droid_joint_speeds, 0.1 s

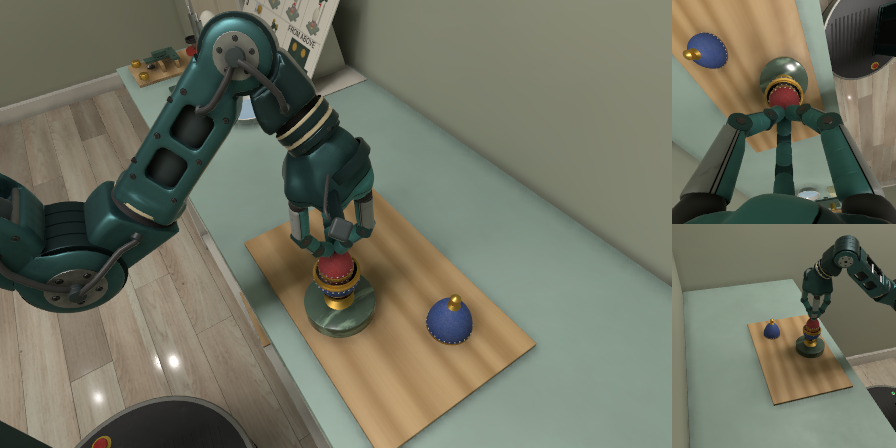R joints -3 21 112 -29 -102 -146, 499 -33 158, 0 0 -100, -70 71 0, 1, tips 0 -8 153, 9 5 153, -7 4 153. Torso joints 707. Camera 384 -350 557, 24 63 -74, 91 -41 -6

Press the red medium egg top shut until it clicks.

[-0.02, -0.05, -0.04, 0.00, 0.07, 0.05, 1.00, 0.000, -0.021, -0.003, 0.000, 0.000, 0.000, 0.024, -0.012, -0.007, -0.001]
